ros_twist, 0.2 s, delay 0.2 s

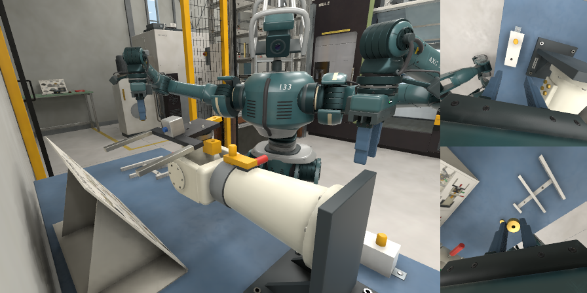R 373 -399 264, 2 0 -100, -71 -70 -1, 25. L 446 317 243, 0 -1 -100, 95 -31 0, 44. Base. Camera 969 290 417, -81 -49 -32, -50 86 -4

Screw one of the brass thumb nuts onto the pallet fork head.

right_twist: {linear: {x: 0.081, y: 0.191, z: 0.052}, angular: {x: 0.03, y: 0.00, z: 0.71}}
right_gripper: {position: 0.000}
left_twist: {linear: {x: 0.000, y: 0.000, z: 0.000}, angular: {x: 0.00, y: 0.00, z: 0.00}}
left_gripper: {position: 0.044}
cmd_vel: {linear: {x: 0.000, y: 0.000}, angular: {z: 0.00}}
